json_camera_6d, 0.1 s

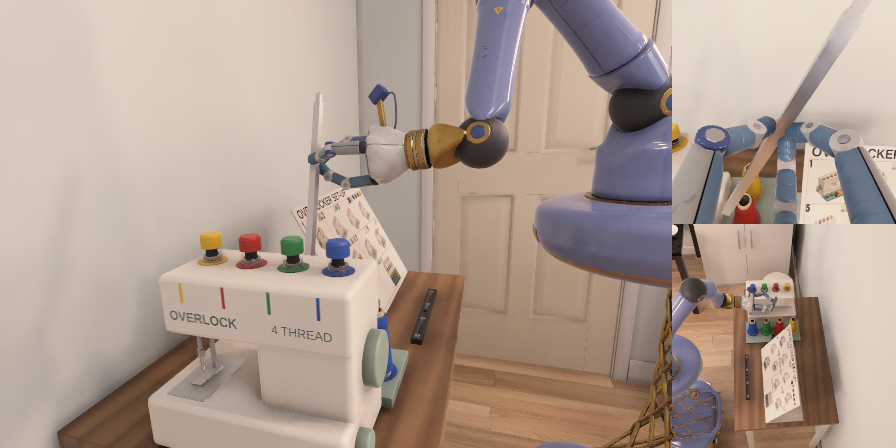R -24 -102 684, -91 5 42, 42 18 89, 6, tips 0 -17 147, 7 6 143, -4 6 145. Base. Camera 414, -4 -97 -23
{"arm": {"position": [-0.024, -0.102, 0.684], "rotation": [0.031, -0.982, 0.186, 0.419, 0.181, 0.890], "gripper": 0.006, "thumb": [0.000, -0.017, 0.147], "index": [0.007, 0.006, 0.143], "middle": [-0.004, 0.006, 0.145]}, "base": [0.000, 0.000, 0.000]}

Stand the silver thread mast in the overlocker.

{"arm": {"position": [-0.028, -0.076, 0.684], "rotation": [-0.021, -0.999, -0.030, 0.328, -0.035, 0.944], "gripper": 0.000, "thumb": [0.000, -0.001, 0.139], "index": [-0.004, -0.003, 0.136], "middle": [0.008, -0.007, 0.135]}, "base": [0.000, 0.000, 0.000]}
